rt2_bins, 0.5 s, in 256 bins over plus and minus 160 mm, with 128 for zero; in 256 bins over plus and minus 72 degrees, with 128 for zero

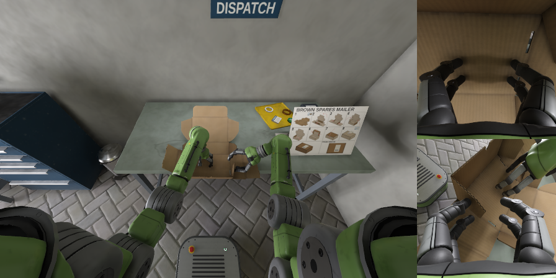R 494 -140 78, 0 74 -68, 71 47 52, 51, tips 18 -35 147, 18 33 147, -18 33 147, -18 -33 146. L 530 41 17, 1 -1 -100, 2 100 -1, 84, tips 18 50 146, 18 -50 146, -18 -50 147, -18 50 146. Base. Head 0 50. Camera 103 -1 744, 64 0 -76, 0 -100 0

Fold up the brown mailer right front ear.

0 116 158 129 125 128 128 156 128 129 128 128 128 128 128 128 128 128 127 128 128 128 128 128 128 128 53 128 128 128 128 127 129 128 128 128 128 129 128 128 128 128 128 128
